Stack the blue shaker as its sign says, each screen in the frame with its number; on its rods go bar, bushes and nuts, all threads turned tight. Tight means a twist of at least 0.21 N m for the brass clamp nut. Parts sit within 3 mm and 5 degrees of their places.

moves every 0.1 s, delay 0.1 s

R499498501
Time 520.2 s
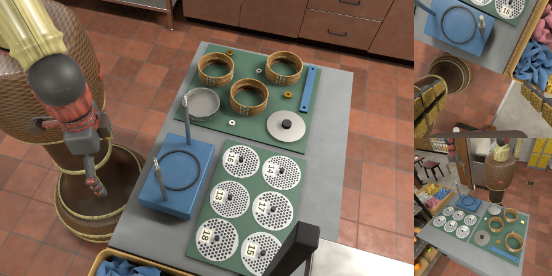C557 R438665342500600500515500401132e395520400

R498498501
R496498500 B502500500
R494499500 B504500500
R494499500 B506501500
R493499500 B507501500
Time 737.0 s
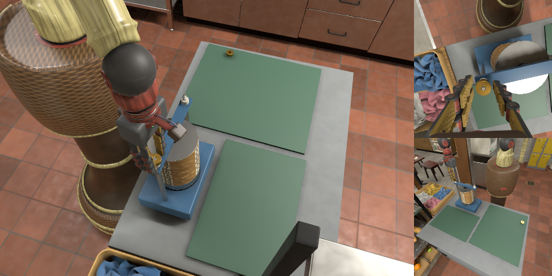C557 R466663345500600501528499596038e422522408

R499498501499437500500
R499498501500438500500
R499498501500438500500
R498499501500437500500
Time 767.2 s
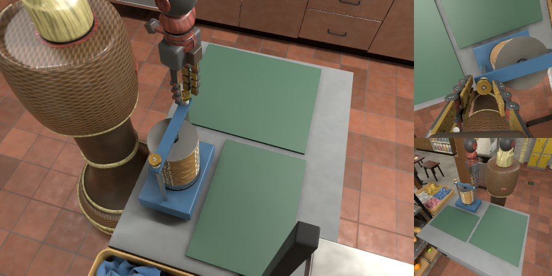C557 R481662392500600500454500411038e422515432

R498498501500438500500
R499499501500437500500
R499499501499437500500
R499499501499438500500
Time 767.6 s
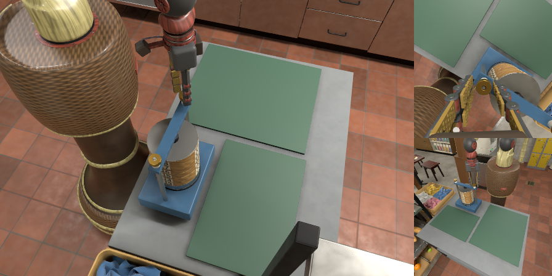C557 R481662392500600500541500409038e422515432

R499498501500438500500
R499498501500438500500
R499498501500437500500
R498498501500437500500
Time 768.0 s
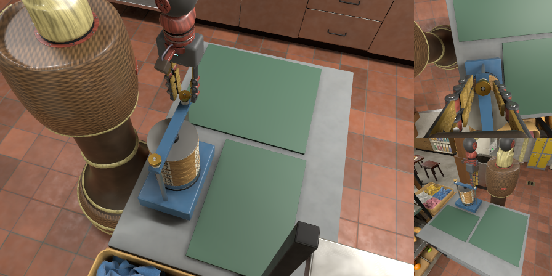C557 R481662392500600500597500475038e422515432

R498498501500438500500
R499499501500442499462
R499499501500462499500
R498498501500485500500
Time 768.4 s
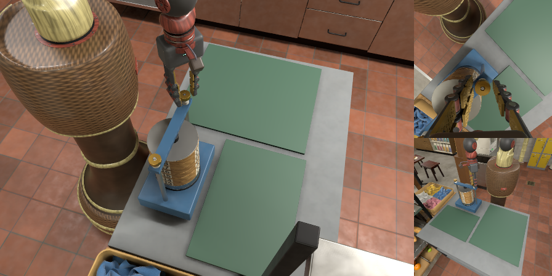C557 R481662392500600500576500565038e422515432

R498498501
hold
hold
hold
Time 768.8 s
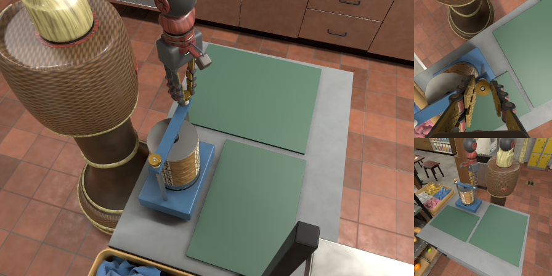C557 R480662392500600500573500569029e422515432

hold
hold
hold
R499499501500504500500
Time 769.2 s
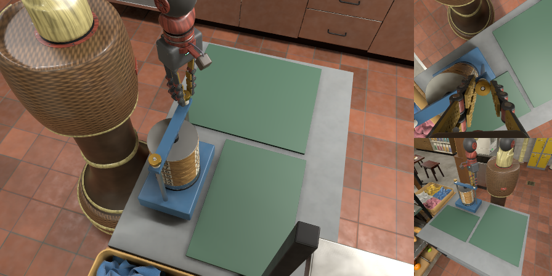C557 R480662392500600500573500569027e422515432

R499499501500525500500
R499499501500547500500
R499499501500560500500
R499499501500562500500
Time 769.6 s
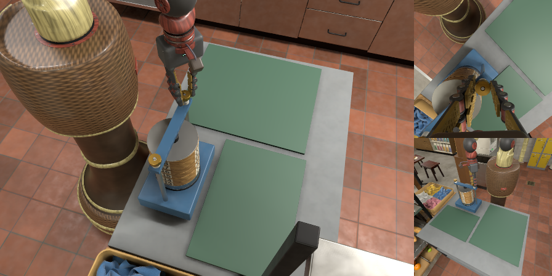C557 R481662392500600500595500531027e422515432

R499499501500563500500
R499499501500563500500
R498499501500562500500
R498499501500562500500
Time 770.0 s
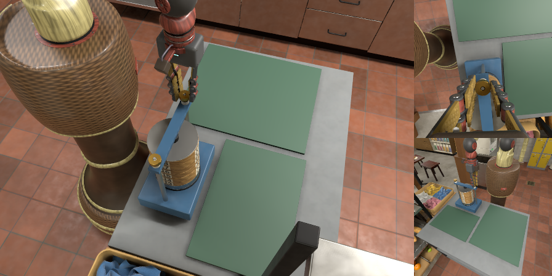C557 R481662392500600500589500454027e423515432

R498499502500563500500
R498499502500563500500
R498499502500563500500
R498499502500562500500
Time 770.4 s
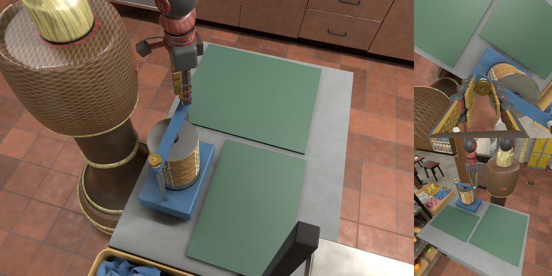C557 R481662392500600500519500402027e422515432

R498499503500562500500
R498499503500563500500
R498499503500563500500
R498499503500562500500
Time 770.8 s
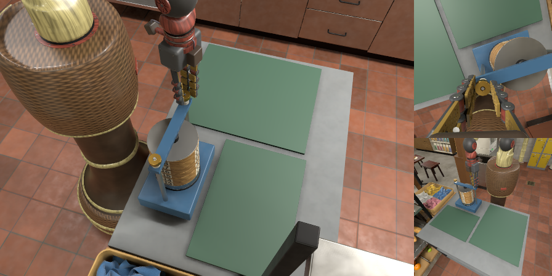C557 R481662392500600500436500423027e422515432

R498499503500562500500
R499499503500563500500
R499499503500563500500
R499499503500563499500
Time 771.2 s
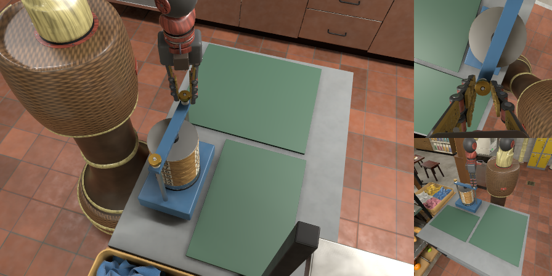C557 R480662392499600500400499502027e423515432

R500499503500562499500
R500499503501562499500
R500499503501563499500
R500499503500563499500
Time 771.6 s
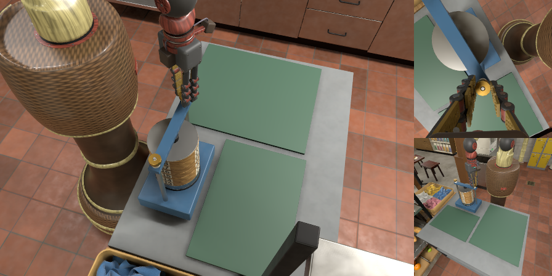C557 R480662392500600500449500586027e423515432

R500499502500562499500
R500499502500558499500
R500499502500538499500
hold
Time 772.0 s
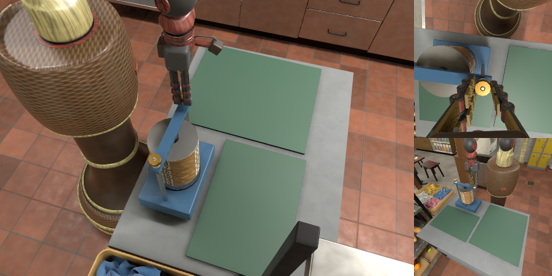C557 R480662392499600500530500595027e423515432

R500498501501503499500
hold
hold
R500498502500499499510
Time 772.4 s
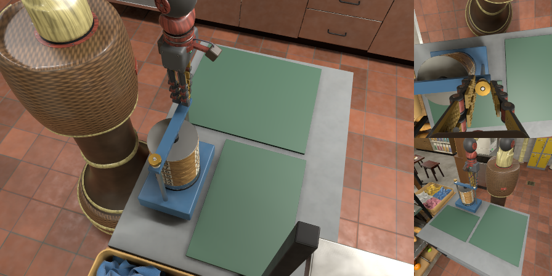C557 R480662392500600500536500593027e423515432

hold
hold
hold
R499498501
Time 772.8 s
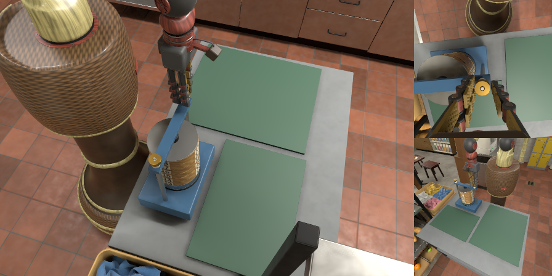C557 R481662393500600500535500594037e423515432

hold
R498499500500496500500
R498498500500475500500
R499498501500452500500
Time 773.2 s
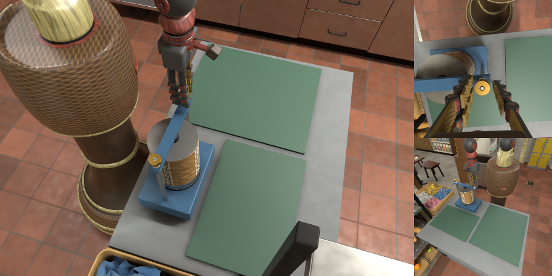C557 R481662392500600500530500595037e422515432

R499498501500440500500
R499499501500438500500
R499499501500438500500
R499498501500437500500
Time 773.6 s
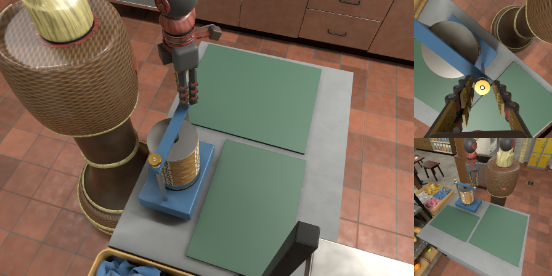C557 R481662392500600500449500586037e423515432

R498498501500437500500
R498498501500438500500
R498499501500438500500
R499498501500437500500
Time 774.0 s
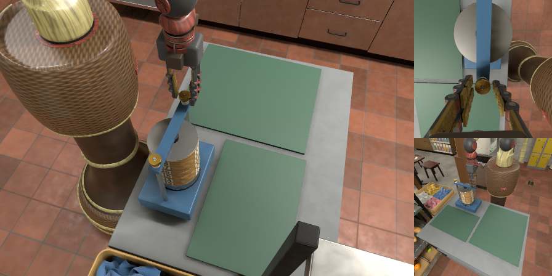C557 R480662392500600500400500503037e423515432

R499498501500437500500
R499498501500438500500
R499499501500438499500
R499499501500438499500
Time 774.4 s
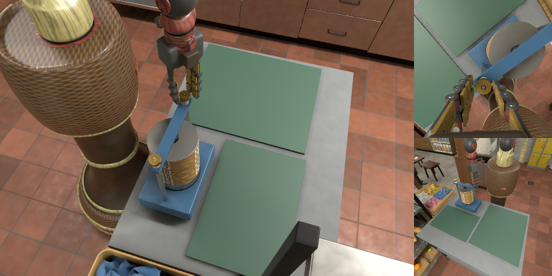C557 R481662392500600500436500423037e423515432

R498498500499437500500
R498498501499437500500
R499498501500438500500
R499499501500438500500
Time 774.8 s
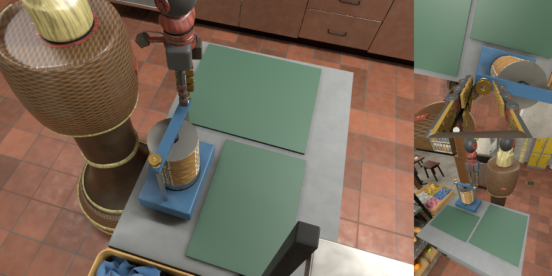C557 R481662392500600500520500402037e422515432

R499499501500437500500
R498499501499437500500
R498498501499438500500
R498498501500438500500
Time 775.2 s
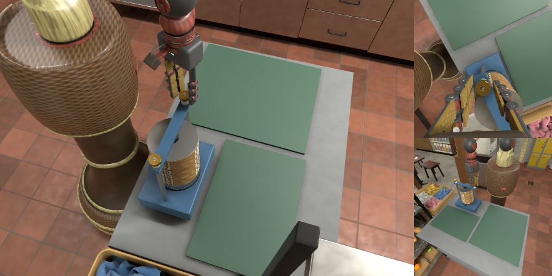C557 R481662392500600500583500445037e423515432

R499498501500438500500
R499499501500437500500
R499498501500437500500
R499498501500442500462
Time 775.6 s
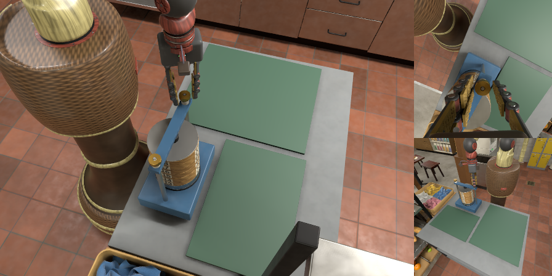C557 R481662392500600500591500541037e423515432

R499498501500463500500
R498499501500485500500
hold
hold
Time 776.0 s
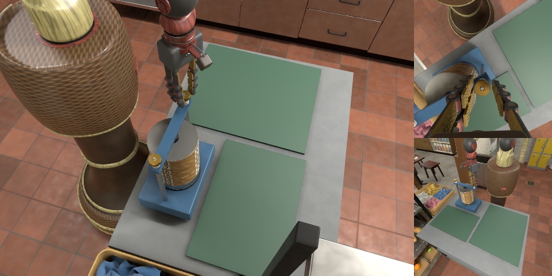C557 R480662392500600500572500569029e423515431

R499498501
hold
hold
R499498501500504499500
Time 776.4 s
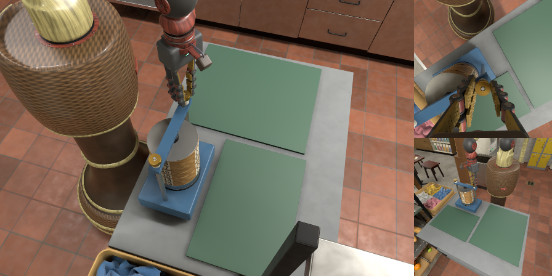C557 R480662392500600500573500569028e423515431

R499498501500525499500
R499498501500548500500
R499498501500560500500
R499498501500562500500
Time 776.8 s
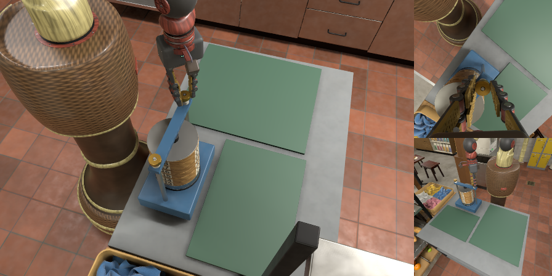C557 R481662392500600501595500530027e423515431

R499498501500562500500
R499498501500563500500
R498498501500563500500
R498498502500563500500
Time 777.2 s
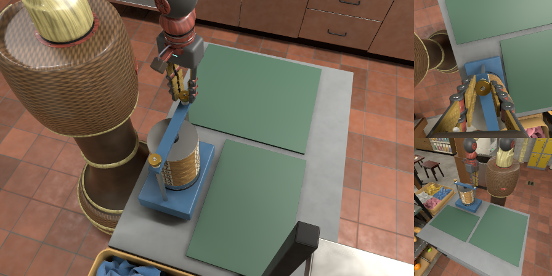C557 R481662392500600500583500444027e423515431

R498498502500562500500
R498498502500562500500
R498498502500563500500
R498498502500563500500
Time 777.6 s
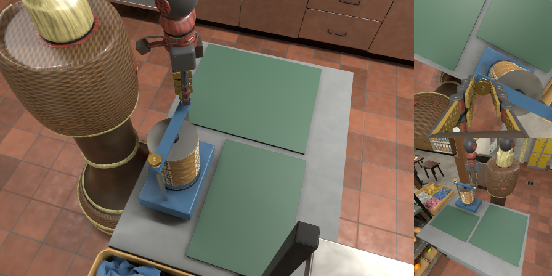C557 R481662392500600500509500400027e423515432

R498498503500562500500
R498498503500562500500
R498498503500563500500
R498498503500563500500
